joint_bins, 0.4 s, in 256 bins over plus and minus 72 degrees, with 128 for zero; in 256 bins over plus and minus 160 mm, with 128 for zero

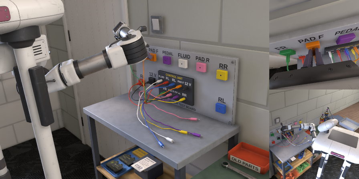R joints 59 104 -85 103 -117 75 71, 876 -104 243, 66 -25 -71, -35 -94 0, 11. Torso joints 599. Camera -344 -784 572, 79 51 -34, 52 -85 -7

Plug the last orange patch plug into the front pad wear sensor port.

128 128 128 128 128 128 128 55 128
